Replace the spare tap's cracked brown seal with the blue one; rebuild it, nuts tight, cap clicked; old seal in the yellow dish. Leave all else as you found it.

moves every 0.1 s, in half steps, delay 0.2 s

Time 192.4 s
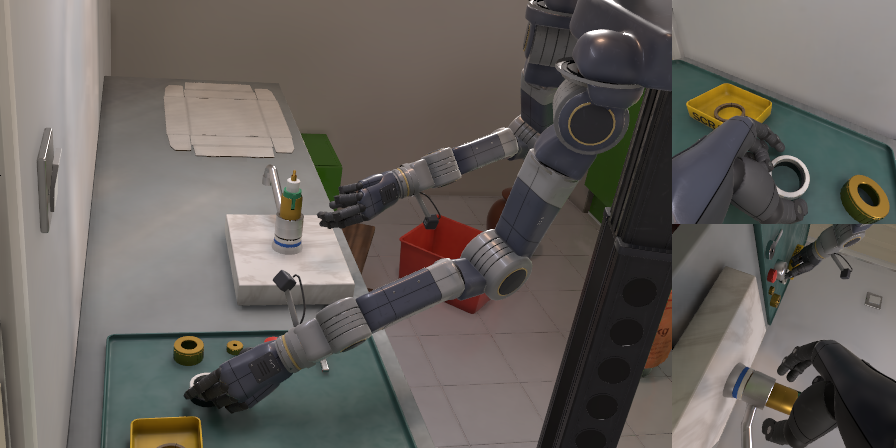C528 R519691620412540525472497404053t515513624i524581626m506581626r490540566l479539559e626667685 L475718512441569542559501581042t515493624i515414626m506456574r491460566l479461560e587675552

R517470551474512478500t500499500 L502500499t500499500i500501500
R522452584455520464500t500504500i499497500m500497500r500500499l500501499 L502498499502500499500t500495500i500505500m500500498r499499499l500500499
R508448598445524456500t500501500i500499500m500500501r500501500l500501500 Li500505500m500500499r499500500l501500500
R486452597442526454500 L501498502m500500501l501500500
R459458584445526456500i500501500m500501500r500500501 Lt500497500i500505500m500500501r500500501
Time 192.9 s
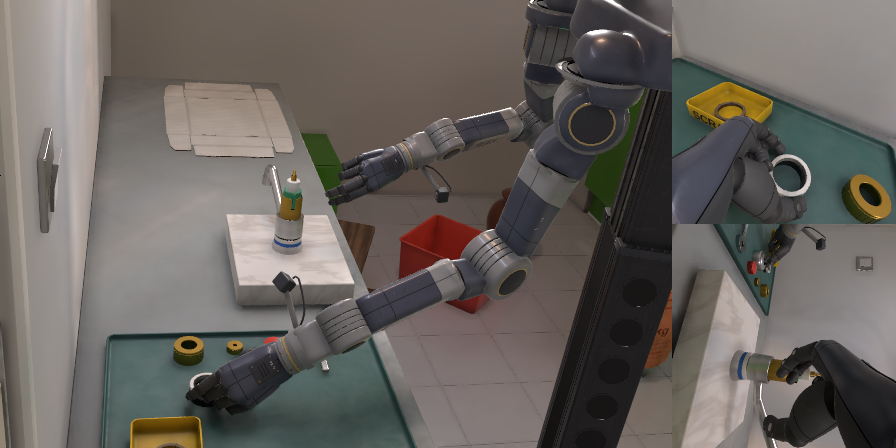C528 R522685632425562521459481411045t515517624i524576626m506577625r490540566l478539559e629661694 L475718512442569542558500581036t515489624i515418626m506456573r490460565l479461559e587674552

R438466575448524459500 Lt500498500i500503500
R434470562453520465500e423392560 Lt500493499i500507499m500500497r500499498l500500498
R443476550463518472500e432398541 Lr500500497l500500497
R450482542469516476500e442410526 Lt500492499i501508499m500500497r500500497
R456484540474514478500e459448510 Lm500500497r500500497l501500497
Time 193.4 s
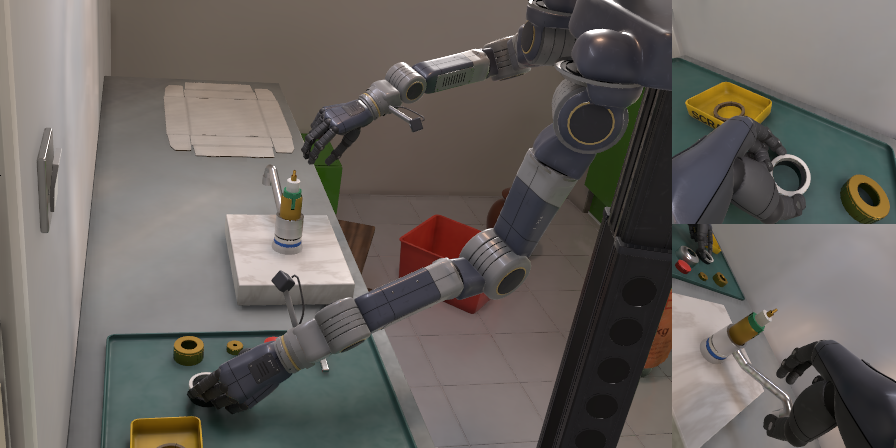C528 R510677652457590497432465435046t515516624i524577626m506578626r490540567l478540559e612633718 L475718512442569542558500581033t515487624i515422625m506456572r490460565l479461558e586674552

R462486533478512483500e478492498 Lm500500497r500500497
R476490521482508488500e487510495 Lm500500497r500500497l501499498
R490496508 Lm500500497r500499497l500499498
hold
Lm500500497l500499498
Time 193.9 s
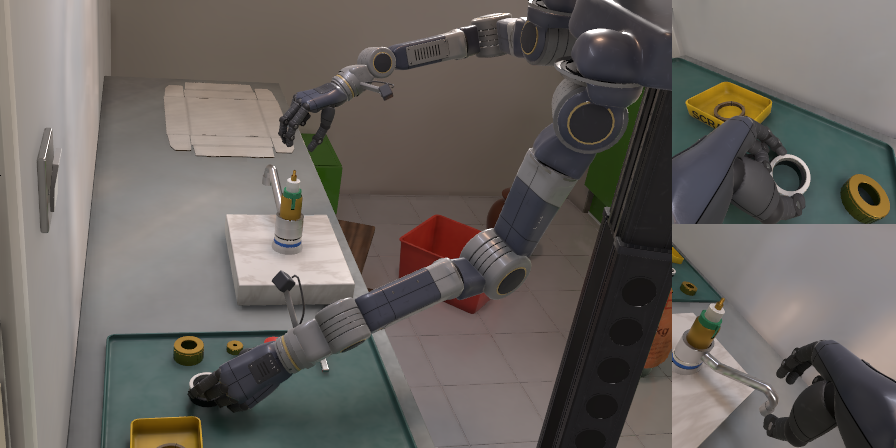C528 R500674660471594482420466450046t515516624i524577626m506578626r490540567l478540559e602622720 L475718512442569542558500581033t515487624i515422625m506456568r490460560l479460554e586674552

hold
R504498498 Lm500499499r500499499
hold
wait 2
L501478497
L503454501
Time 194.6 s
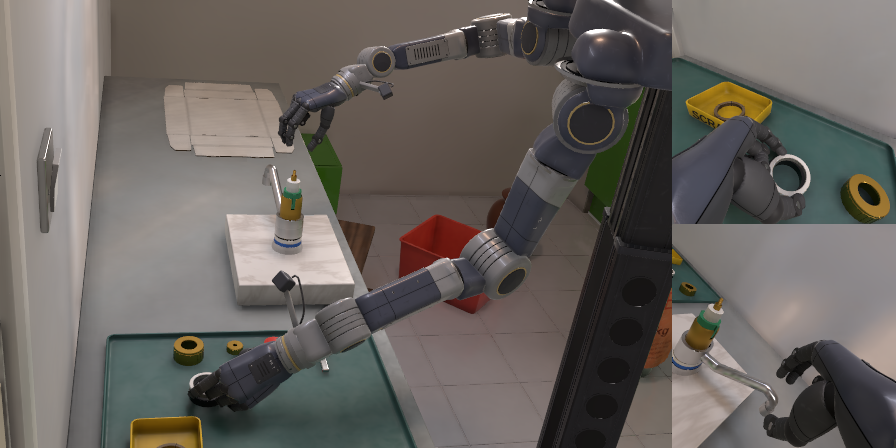C528 R500674660471594482420466450046t515516624i524577626m506578626r490540567l478540559e602622720 L475718512442569542558500581033t515487624i515422625m506455565r490458558l479459552e586674552

L508434518500502500500
L512426540500506500500
L518428570500510500500
L522436597500514500500
L526440610500516500500
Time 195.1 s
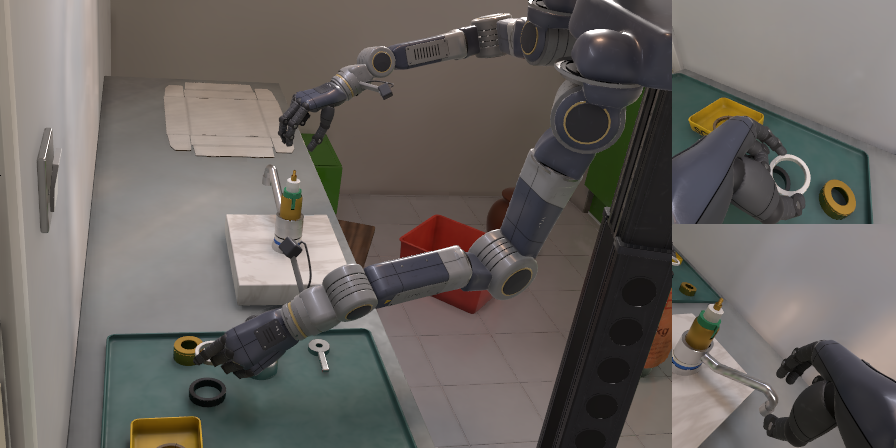C528 R500674660471594482420466450046t515516624i524577626m506578626r490540567l478540559e602622720 L477702521443570544562500579033t515487624i515422625m506455565r490458558l479459552e592676554

L527440614500516500500
L527440614500516500500
L527442614503516501500
L527442614503516501500
L527440614500518500500
